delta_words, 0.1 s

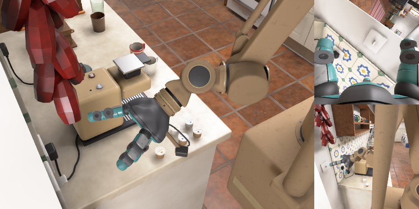R -75 559 424, -75 48 -45, -41 -88 -25, 133, tips 0 -80 120, 69 40 120, -70 40 120. Camera 1799, 1 72 70, 100 -1 0

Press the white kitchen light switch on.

done
